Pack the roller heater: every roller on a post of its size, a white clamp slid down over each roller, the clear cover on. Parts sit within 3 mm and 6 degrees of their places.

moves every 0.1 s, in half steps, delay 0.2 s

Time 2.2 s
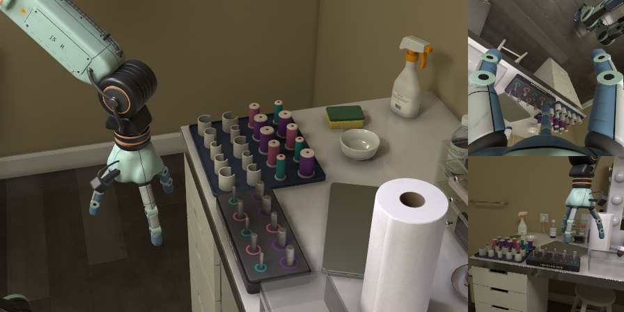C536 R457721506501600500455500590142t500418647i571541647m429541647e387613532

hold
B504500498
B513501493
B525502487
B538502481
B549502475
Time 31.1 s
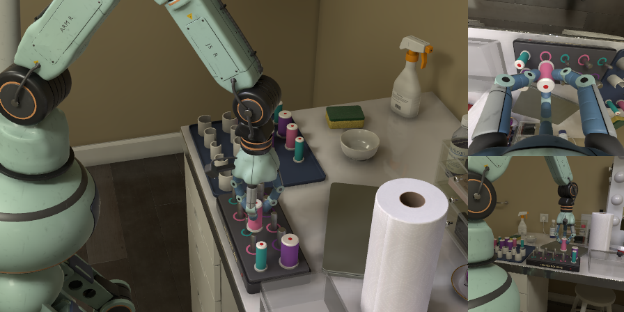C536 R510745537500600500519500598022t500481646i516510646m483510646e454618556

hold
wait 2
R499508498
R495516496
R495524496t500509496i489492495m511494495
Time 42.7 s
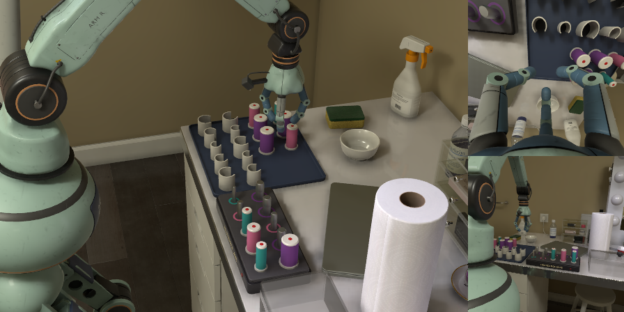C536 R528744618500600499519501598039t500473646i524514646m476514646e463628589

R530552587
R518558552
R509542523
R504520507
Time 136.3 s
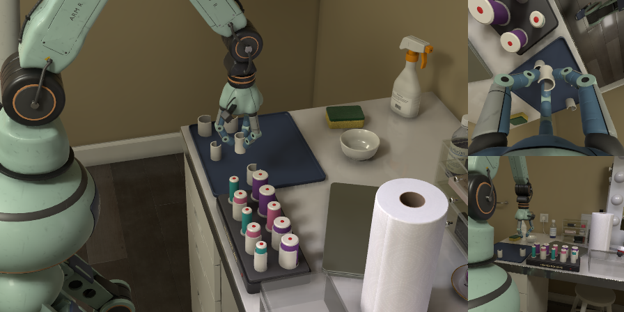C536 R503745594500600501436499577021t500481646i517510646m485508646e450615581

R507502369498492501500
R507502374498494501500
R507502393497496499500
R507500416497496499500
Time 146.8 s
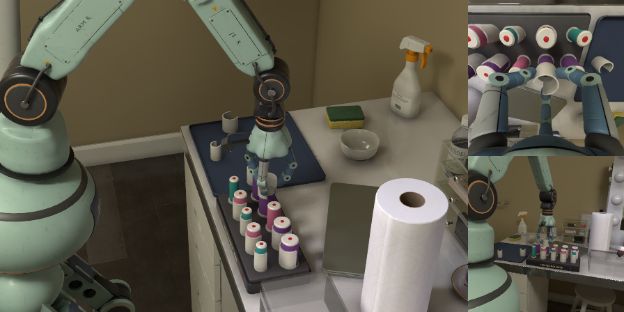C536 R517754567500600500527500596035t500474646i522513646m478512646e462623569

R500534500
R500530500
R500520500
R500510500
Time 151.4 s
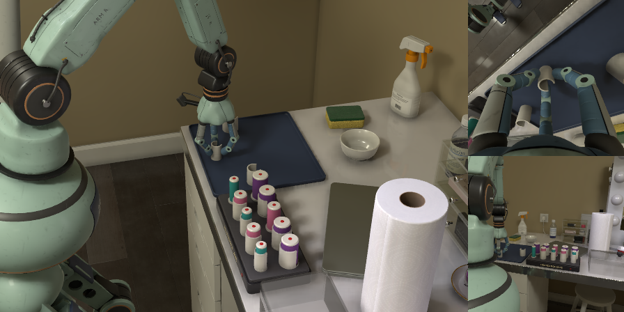C536 R488773630499600500579500562023t500481647i517510647m483510647e460632604

R500482500t500511495i487492493
R501460497
R502426485
R508402467
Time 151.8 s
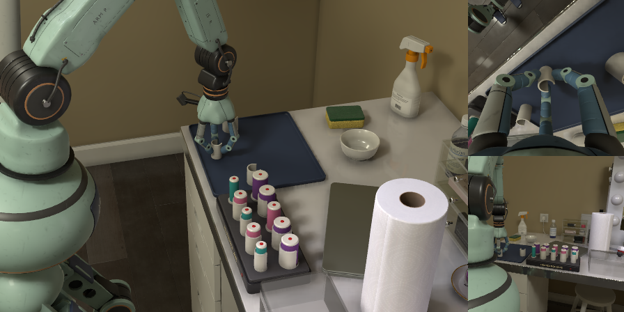C536 R488771630499600500579500562021t500482646i516510646m483510646e459631604

R513404436500500500500
R519422409500498500500
R525448387
R527472376
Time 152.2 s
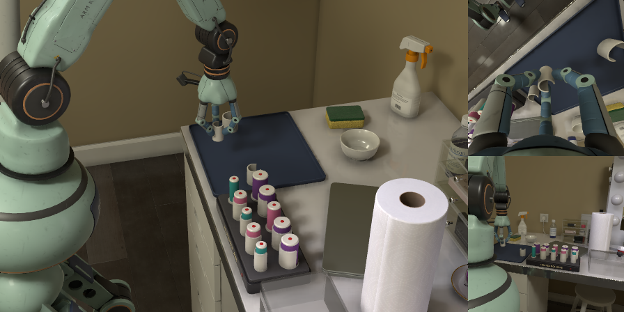C536 R489753622500600501579500562021t500482646i516510646m483510646e450618593

R529488370498498501500
R526496374
R523502392
R519502416
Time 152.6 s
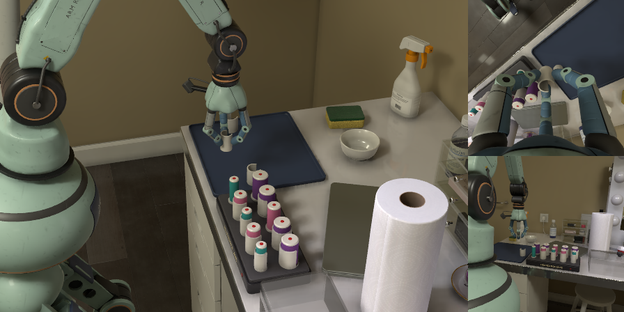C536 R495745596500600501578499563021t500482646i516510646m483510646e446613580

R512502451
R504502479
hold
R500500500499498498500
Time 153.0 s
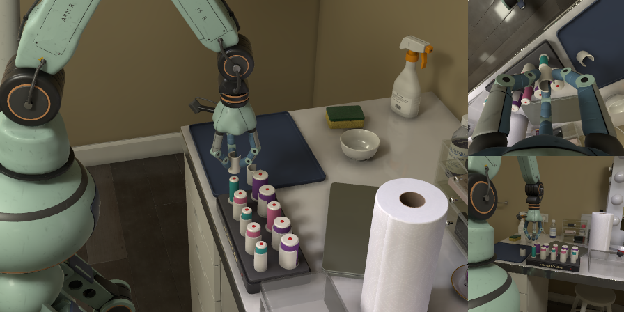C536 R499745578500600501578500563021t500482646i516510646m483510646e447613573

hold
hold
hold
R498508501
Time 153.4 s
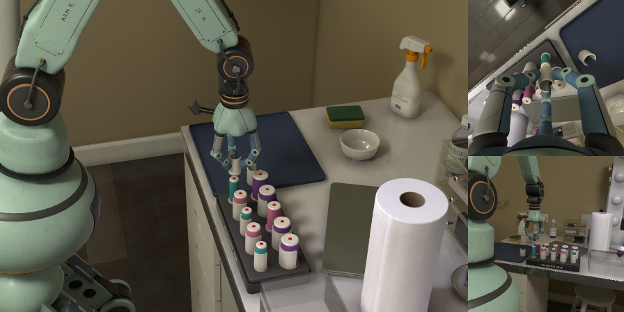C536 R499745577500600500577500564021t500482646i516510646m483510646e447613573

R497516499
R499524498
R500530500
R500540500
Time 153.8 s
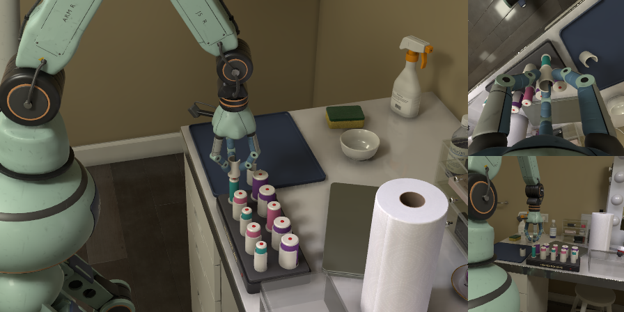C536 R499747577500600500577500564021t500482646i516510646m483510646e448613573

R500546500
R500546500
R500540500
R500534500
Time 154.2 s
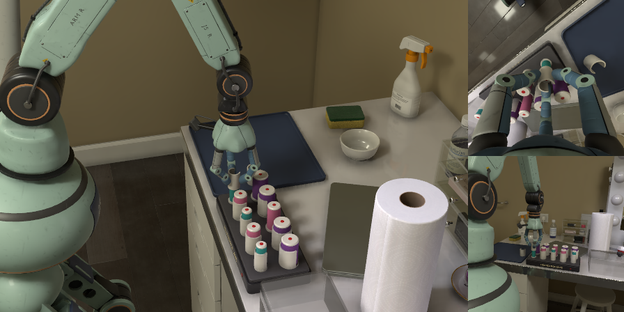C536 R499757577500600500577500564021t500482646i516510646m483510646e455618573

R500528500
R500520500
R500510500
hold
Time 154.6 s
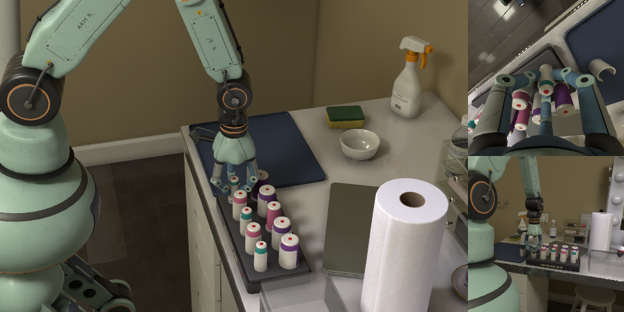C536 R499764577500600500577500564021t500482646i516510646m483510646e460622574

hold
R500500500
hold
Rt500508497i490494495m511494495
Rt500503499i496498499m504498499
R501498502t500499500i501501500m499501500
R501496502t500497500i503502500m497502500
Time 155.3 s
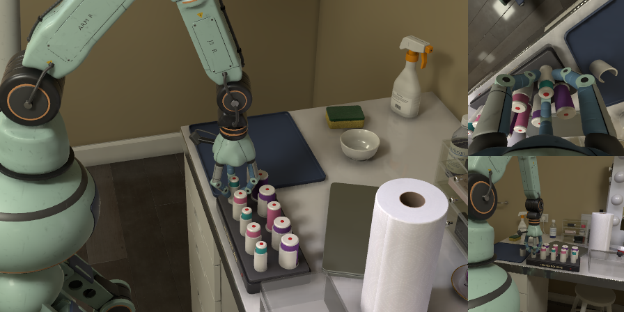C536 R499764577500600500577500564021t500482646i516510646m483510646e461623574

R503492501t500500499i500500499m500500499
R502480499t500499500i501500500m499500500
R501462502t500492500i507504500m493504500
R499434510t500484500i511506500m489506500
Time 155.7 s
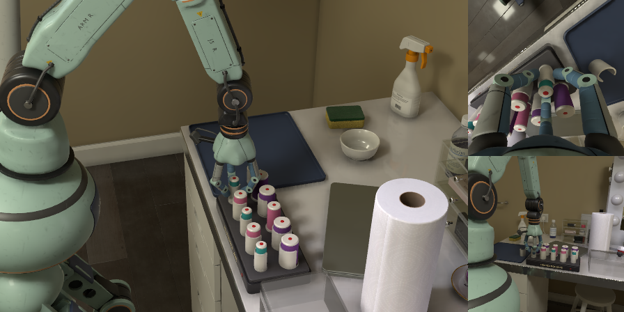C536 R499763577500600500577500564026t500479646i518511646m481511646e461623574

R497418525t500488500
R497436565
R498466604499502503500
R498488623
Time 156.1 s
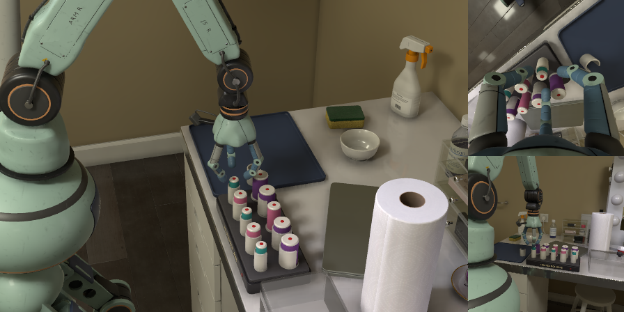C536 R499751579501600500577499564047t500467646i527515646m473516646e451615574

R497494626500502500500
R497496626502502499500
R497498626
R495500627503502501500
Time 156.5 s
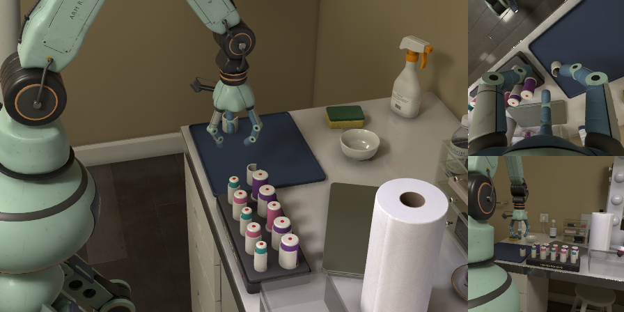C536 R498746604500600499578501563052t500466646i529517646m471517646e448615584

R497504626
R497510626
R496518624502502499500
R497534619
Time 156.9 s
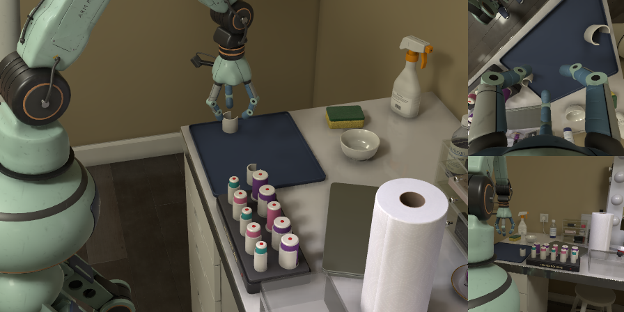C536 R497745632500600500579500562052t500466646i529517646m471517646e450619596

R497552607
R499564571
R499564540503502501500
R500542516
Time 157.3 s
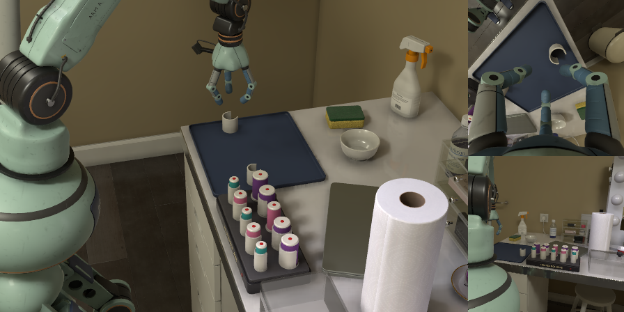C536 R496752657500600499579500561052t500466646i529517646m471517646e453630611

R499520503
hold
hold
hold
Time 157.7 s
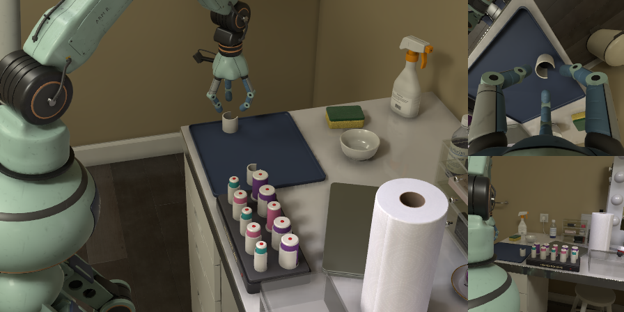C536 R496761663500600500580500560052t500466646i529517646m471517646e456637616

hold
hold
R500516500
R501534502
R503546501
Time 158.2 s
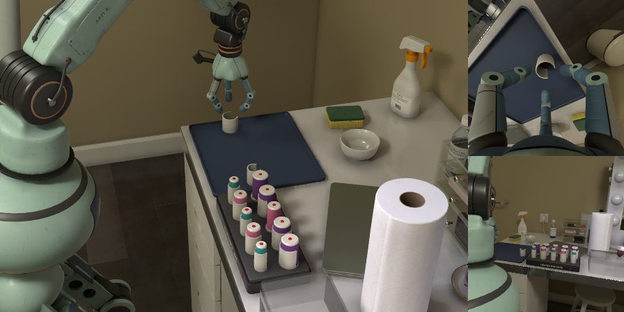C536 R496762663500600501580500560052t500466646i529517646m471517646e456637616

R502548499t500505500i496498500m504498500
R499538498
R500520500t500505500
R500506500t500505500i496498500m504498500
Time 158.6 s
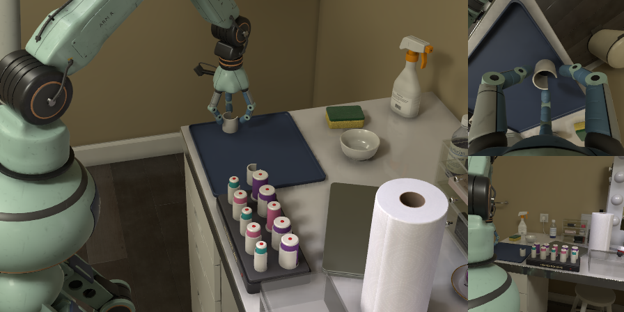C536 R496772662500600500580500560048t500468646i528516646m472516646e459642619

Rt500505500i496498500m503498500
Rt500505500i496498500m503498500
Rt500500501i501500500m504498500
Rt500503499i497497499m503498499
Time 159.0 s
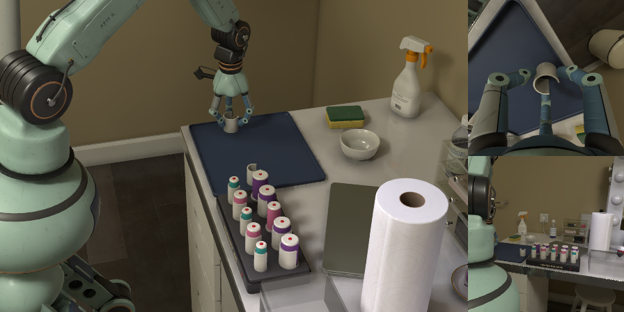C536 R496773663500600501580500560038t500474647i524514646m476514646e460644619

R500502500t500507497i491494497m508495497
R500498500t500508496i489494496m508495496
R500482500
R501460497
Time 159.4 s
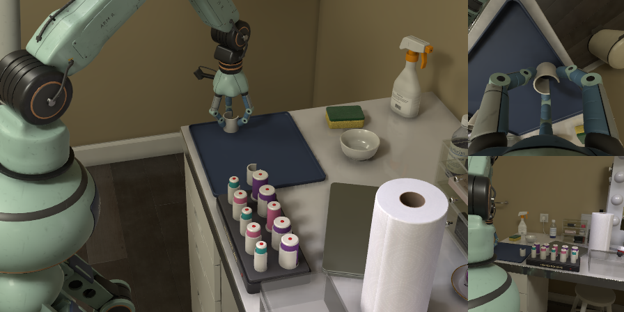C536 R496773663500600501580500560036t500475647i523513646m477513646e460644619

R505430481t500507498m508495497
R508408460
R515410428498498501500
R520428401t500509497i489493495m510494496
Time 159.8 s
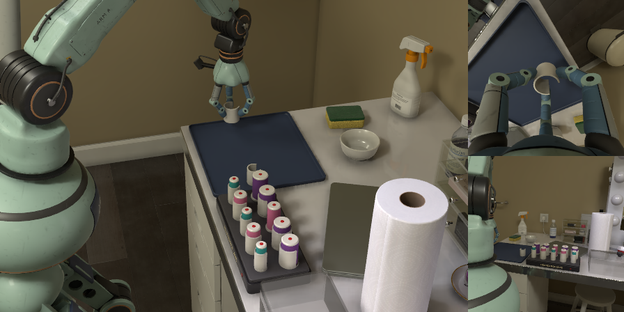C536 R497762660500600501580499560036t500475646i523513646m477513646e457638616

R525448384t500510496i488492494m512493495
R526466377i487492494m513493495
R526480374498498501500
R528488373
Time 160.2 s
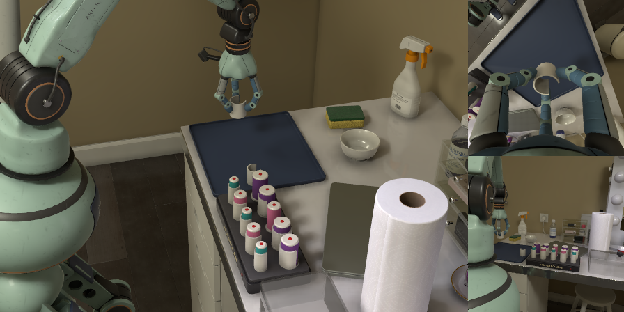C536 R502747638500600501579500561035t500475646i522513646m477513646e453625601

R527494371499498498500
R527498371
R528500373498498501500
R527500376
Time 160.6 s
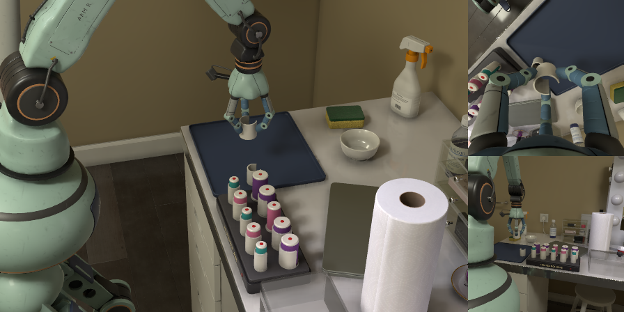C536 R507745610500600501578499562035t500475646i522513646m477513646e453619587

R523502392
R517502417
R510500452
R505500481499498498500
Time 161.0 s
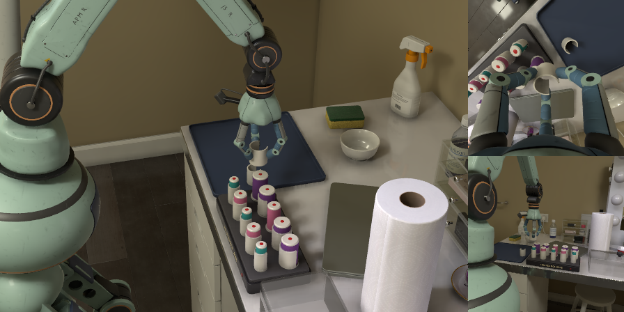C536 R513745585499600501578500563035t500475646i522513646m477513646e455618577

hold
R500500500
hold
hold
hold
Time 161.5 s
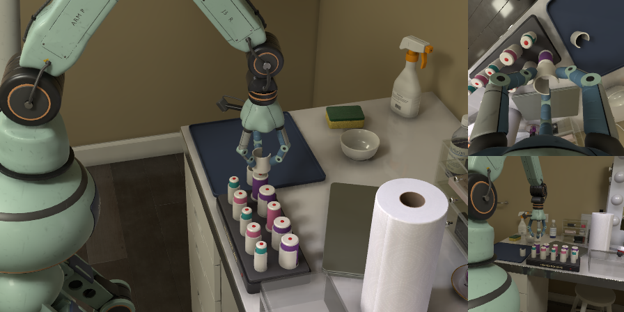C536 R514745581500600500577500564035t500475646i522513646m477513646e455618574

R499508498
R497514499
R497522499
R500530500
R500542500
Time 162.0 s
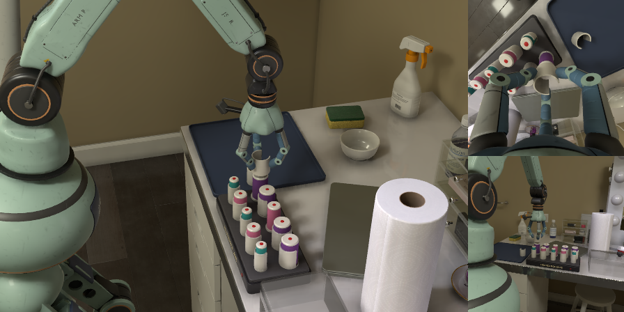C536 R513747580500600500577500564035t500475646i522513646m477513646e456619574

R500548500
R499546498
R500540500
R500534500
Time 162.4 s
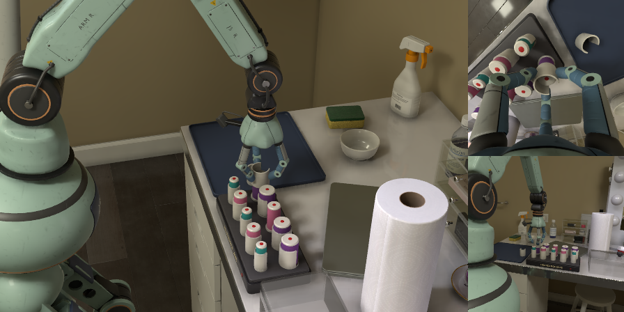C536 R514756580500600500577500564035t500475646i522513646m477513646e461623575

R500530500
R500520500
R498510501
hold
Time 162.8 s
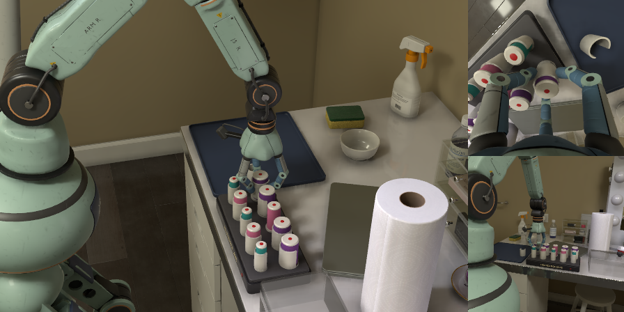C536 R514764580500600500577500564035t500475646i522513646m477513646e466628575

R500500500
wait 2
Rt500505498i494496498m506497498
R500498500t500499500i499500500m501500500
R502496499t500498500i502501500m498501500
R502492499t500496500i503502500m496502500
R500484500t500493500i505503500m494503500
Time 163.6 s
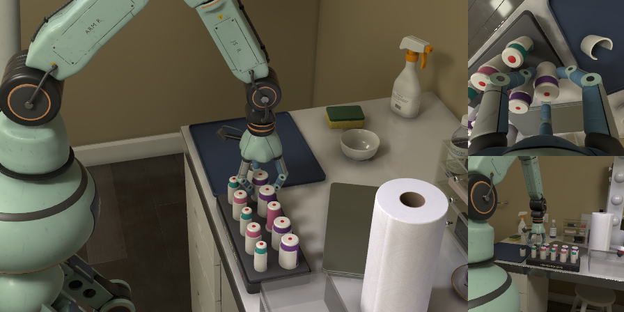C536 R513764580500600500577500564036t500475646i523513646m477513646e467628575

R500470500i505503500
R500448507498502501500i503502500m497502500
R498434520498504501500t500501500i500499500m501500500
R494448555500510500500t500505499i494496499m506497499
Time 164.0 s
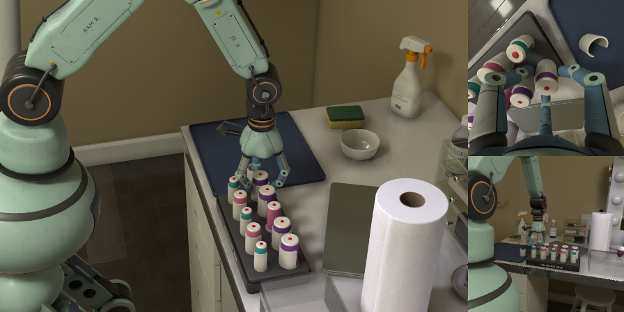C536 R514760580500600500577500564048t500468646i527516646m472516646e464626575

R490478588500520500500t500502500i498499500m503499500
R492512598500526500500t500504499i495498499m505497499
R493534589501526502500t500499501i501501501m499500501
R494550555501522502500
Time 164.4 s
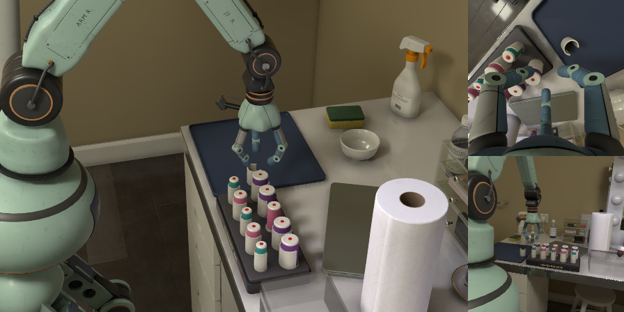C536 R512750591500600500582500557043t500470646i525514646m474515646e458621579

R497552525502516499500
R500536507502510499500
R500516500
R500506500
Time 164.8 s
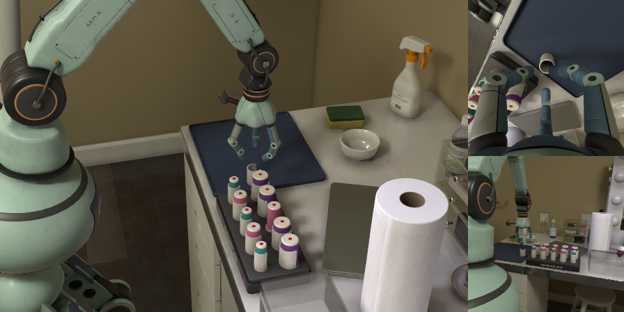C536 R511760605500600500591501542044t500469647i526515647m474515647e463627587

hold
hold
hold
hold
R500514500
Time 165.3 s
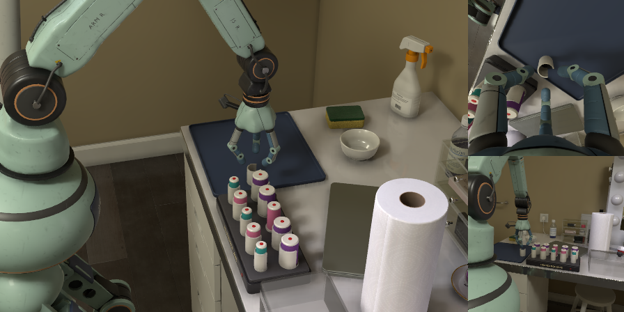C536 R511762605500600500591500541045t500469647i526515647m474515647e464628587

R501530502
R501544502
R500548500t500506500i495497500m505497500
R500536500
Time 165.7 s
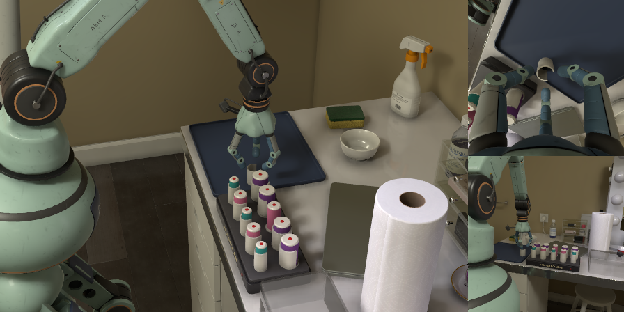C536 R511766605500600500591500541045t500469647i526515647m474515647e466630588

R500520500t500506500i495497500m505497500
Rt500506500i495497500m505497500
Rt500506500i495497500m505497500
R500500500t500501500i498498500m501500500
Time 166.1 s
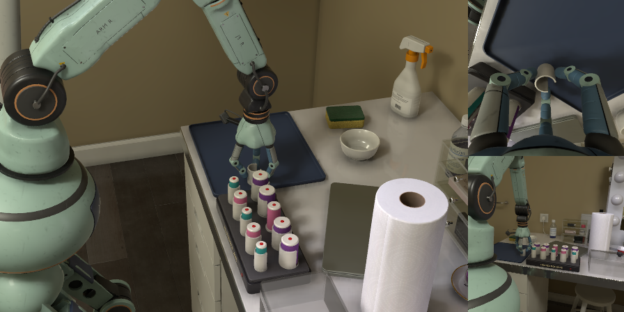C536 R511773605500600500591500541033t500476647i521513647m479512647e470635589

Rt500504498i494496497m506497497
Rt500509496i489493494m511494494
Rt500512494i485492492m515491492
R500498500m514492493
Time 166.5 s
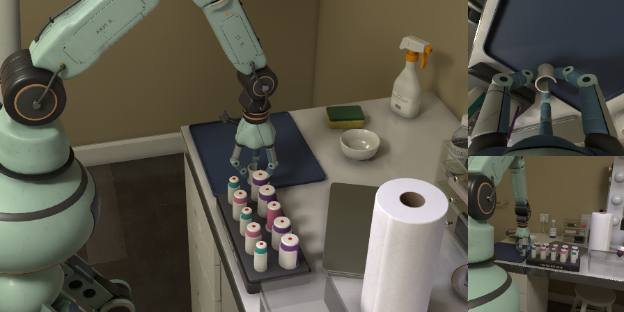C536 R511773605500600500591500541030t500477647i520511647m480511647e470635589

R500484500
R500466500
R500436500t500511496
R501410497
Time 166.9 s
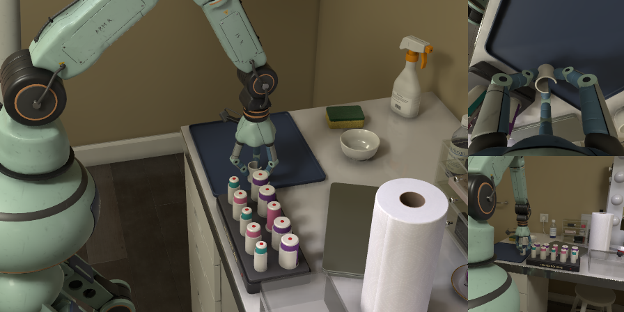C536 R511770605500600500591500541028t500478646i519511647m481511646e469634589

R504398479500492500500
R509406457500482500500
R515434425500464500500
R517464398498448501500
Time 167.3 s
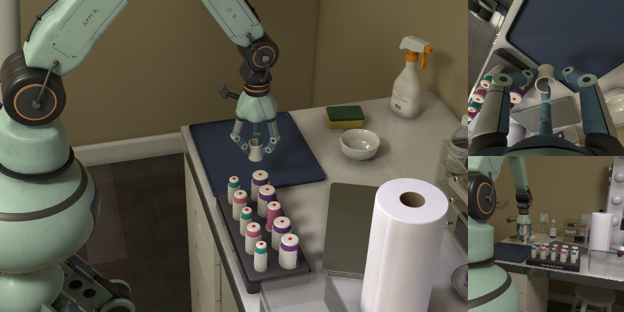C536 R512751602500600500589500545028t500478646i519511646m481511646e460624585

R520484383499442503500
R521492382500442500500
R523498383500442500500
R522500386498444501500
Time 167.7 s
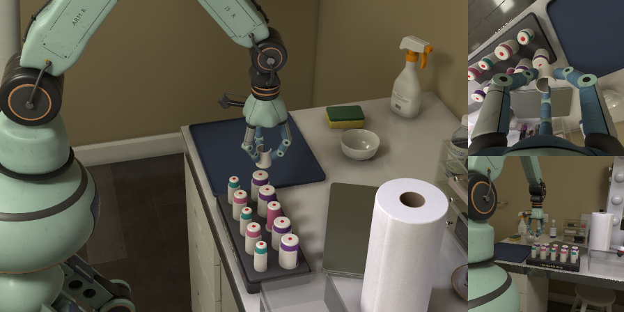C536 R516744580500600501567500574028t500478646i519511646m481511646e455618575

R516504404497452499500
R512508427499462498500
R507508461500478500500
R503506486498490501500
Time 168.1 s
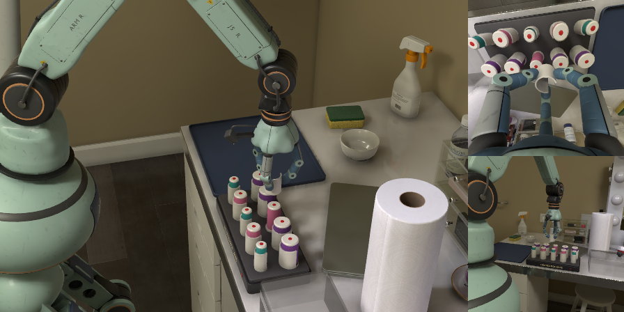C536 R520744557500600501534499594028t500478646i519511646m481511646e458620565

hold
hold
hold
hold
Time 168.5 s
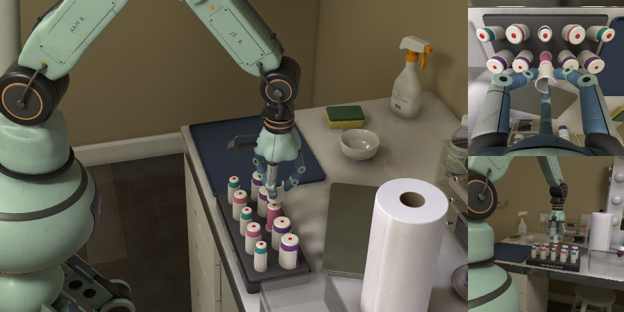C536 R521745554500600500527500596028t500478646i519511646m481511646e459621563

hold
R499508498
R499516498
R499522498
R500528500
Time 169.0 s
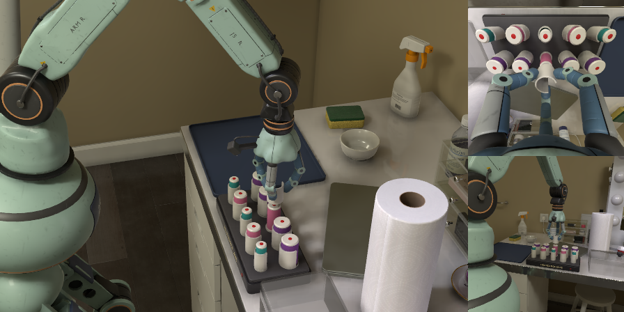C536 R520746554500600500527500596028t500478646i519511646m481511646e460622563

R500540500
R498548501
R500546500
R500540500
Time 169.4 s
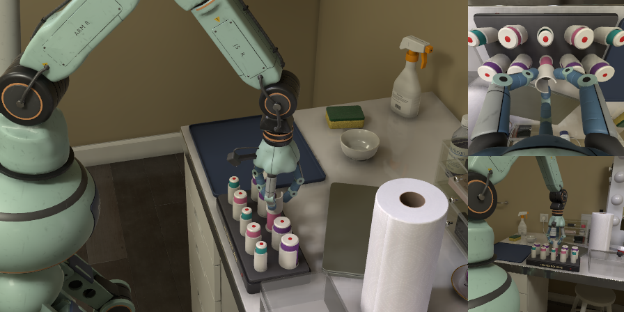C536 R520754554499600500527500596028t500478646i519511646m481511646e463625563

R500536500
R500530500
R500520500
R500510500i487491493
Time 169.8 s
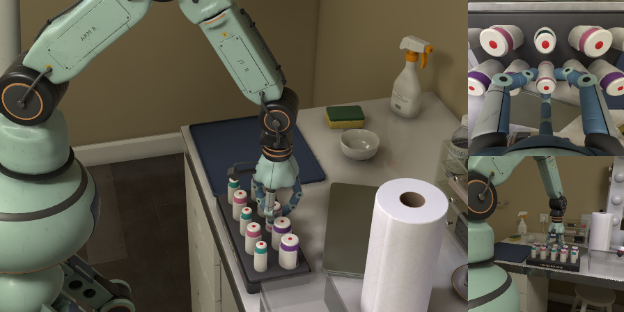C536 R520762554499600500527500596028t500478646i519511646m481511646e468630562

hold
hold
Rt500510496i487492494m513492494
Rt500505498i494496497m506496497
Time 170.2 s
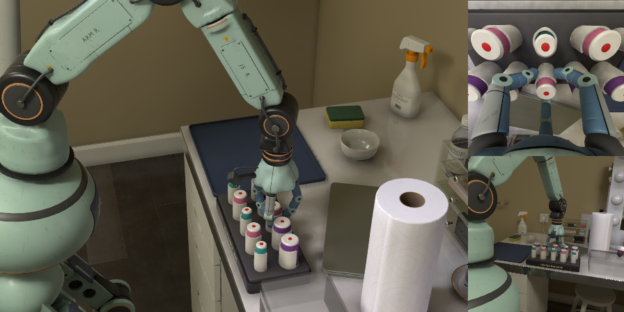C536 R520764554500600500527500596028t500478646i519511647m481511646e470631562

R500498500t500499500i500501500m499500500
R500496500t500498500i502501500m498501500
R500492500t500496500i504502500m497502500
R500476500m497502500
R499456498t500499500i501501500m499501500
R502424492t500498500i502501500m498501500
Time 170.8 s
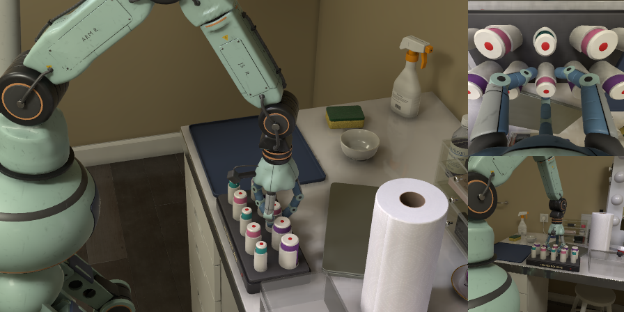C536 R520763554500600500527500596035t500475647i522513647m478512647e469631562

R504406476m499501500
R513426433
R522466393
R528492373
